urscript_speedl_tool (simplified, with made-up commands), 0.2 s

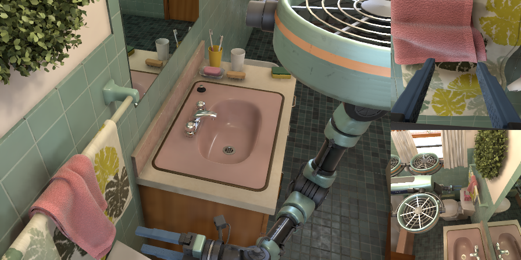R -118 699 439, -96 7 28, 7 100 -2, 57. Camera 1781, -1 65 76, 100 1 0

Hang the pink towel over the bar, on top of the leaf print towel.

speedl(in_tool([0.054, -0.061, 0.007, -0.23, 0.00, 0.00]), a=5)
rq_move(72)
